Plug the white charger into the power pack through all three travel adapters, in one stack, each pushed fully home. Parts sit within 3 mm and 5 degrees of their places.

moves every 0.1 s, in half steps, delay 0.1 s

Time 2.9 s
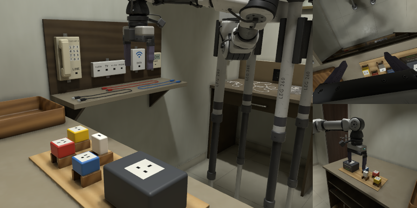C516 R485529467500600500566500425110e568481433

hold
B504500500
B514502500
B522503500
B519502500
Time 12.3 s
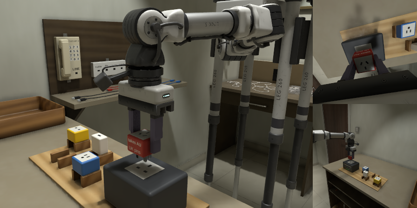C516 R495557370500600500429500571049e569495423

R502518501
R501514498
R501512498
R500514500
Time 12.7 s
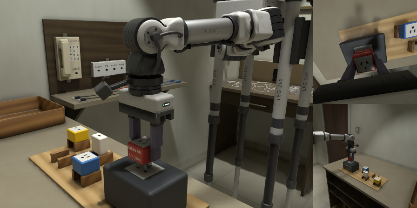C516 R495561370500600500429500571049e569497423

R500518500
R500518500
R500518500
hold
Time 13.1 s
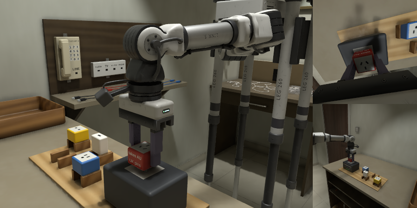C516 R495564370500600500429500571049e569499423

R500510500
hold
hold
R500522500
R500534500
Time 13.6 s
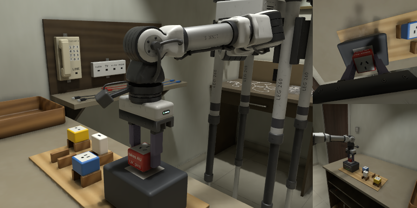C516 R495565370500600500429500571049e569499423

R502538501
R502540501
R502534501
hold
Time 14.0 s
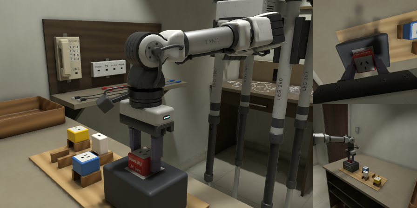C516 R495567370499600499429500571049e569501422

R500522500
R502512501
R502502501
R502494501
R501492503
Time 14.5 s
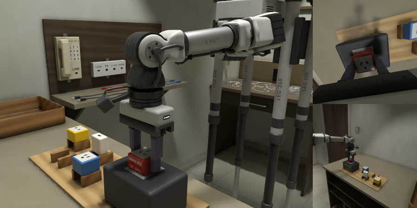C516 R495567370499600499429500571049e569500422

hold
hold
R502492501501498498521
hold
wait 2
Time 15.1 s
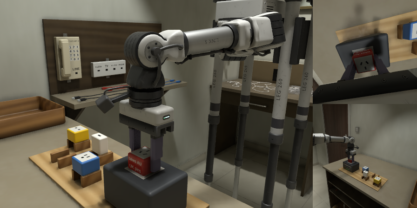C516 R495567370500600499429500570049e569500422

R499496502
hold
hold
hold
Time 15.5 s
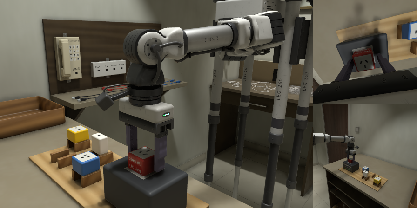C516 R495566370500600500429500570070e569500422

R500488500
R498472499
R494452503
R485440510
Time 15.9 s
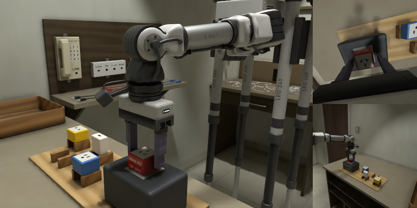C516 R495563370500600500429500570070e569498423

R467446518
R450464527
R432486535500502500500
R420504544
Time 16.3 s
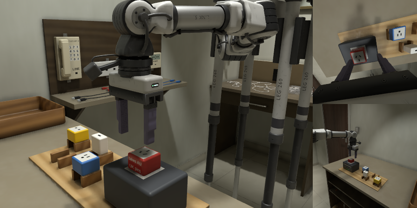C516 R488552374500600500429500570070e564493424

R413518547
R413528547500500500503
R420536544
R429542540
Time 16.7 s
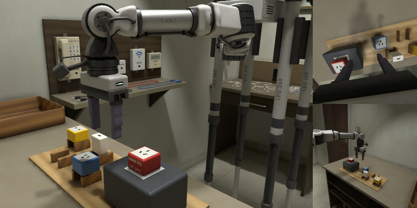C516 R470555384500600500429500571070e550495427

R444542530
R459538520
R478530510
R493522505
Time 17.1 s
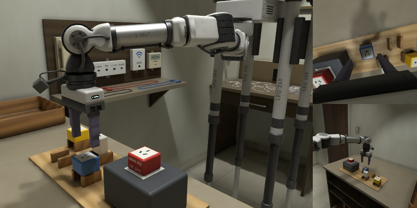C516 R458564391500600500429500571073e540501429

R499512502
hold
hold
hold
hold
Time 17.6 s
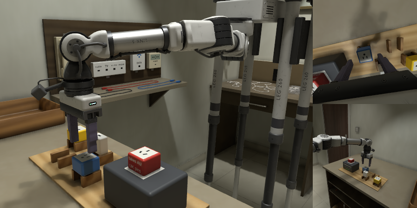C516 R456567392500600500429500571073e539502430

R503512502
R506526506
R506540506
R505546503
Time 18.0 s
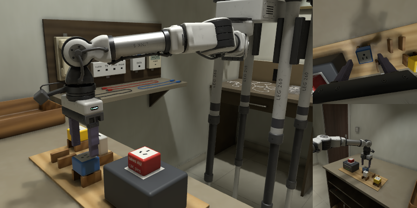C516 R457571393500600500429500571073e540503429

R503546502
R502540501500500500460
R500526500500500500460
R499516502500500500460
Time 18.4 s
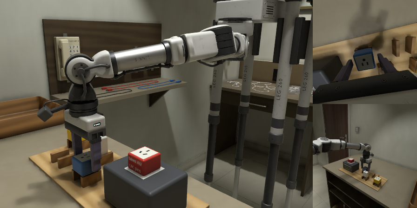C516 R458580393500600500429500571073e541508428

hold
R500502500500500500460
R501498498500500500460
R500498500500500500490
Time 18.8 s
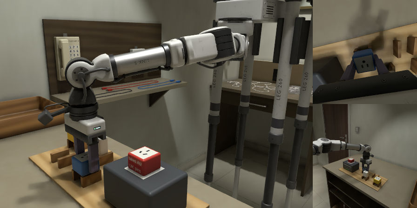C516 R458581393500600500429500571049e540509428

R500498500500500500490
R500500500500500500490
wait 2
R500486500
R501470498
R510444494
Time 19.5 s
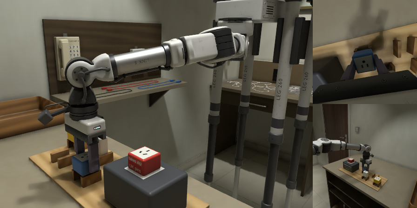C516 R458580393500600500429500571049e540508428

R522426490
R537418480
R553422473
R566430466
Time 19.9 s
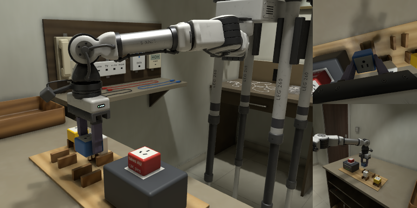C516 R462566391500600500429500571049e545501427

R572438463
R578446460
R579452458
R577458461
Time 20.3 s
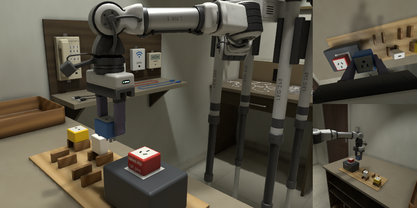C516 R478552382500600500429500571049e558493425

R571466465
R559478469
R543490477
R525502484
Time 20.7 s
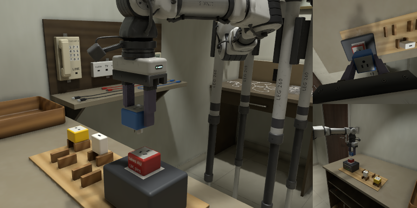C516 R493544374500600500429500571049e568489425

R511508493
R504508498
hold
hold
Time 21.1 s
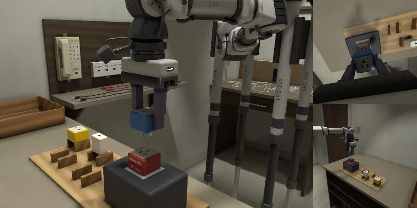C516 R496545372500600500429500571049e570490425

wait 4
R498508496502500501500
R495516493
R493522492
R495524493499498502500
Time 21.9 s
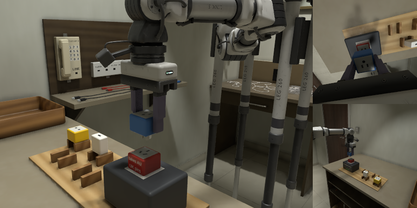C516 R496547371500600501429499571049e569491424

R498522496
R498518499
R500514500
R500512500
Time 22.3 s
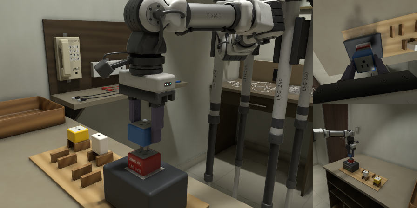C516 R495552370499600500429499570049e569494424

R500512500
R500512500
R499514502
R500518500
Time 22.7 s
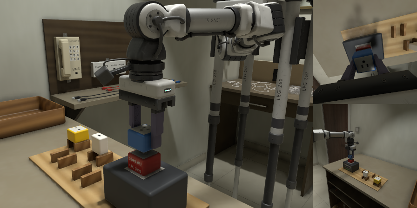C516 R495554370499600500429499570049e569495423

hold
hold
hold
R500520500
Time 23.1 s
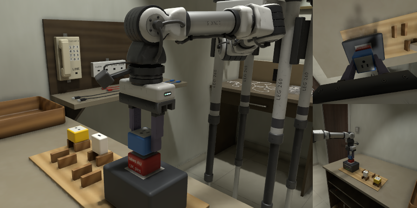C516 R495556370499600500429499570049e569495423

R500534500
R500538500
R500542500
R500538500
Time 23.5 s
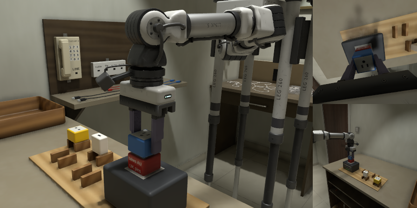C516 R495558370498600499429499570049e569496423

R500534500503500499500
R500524500
R500512500
R500502500
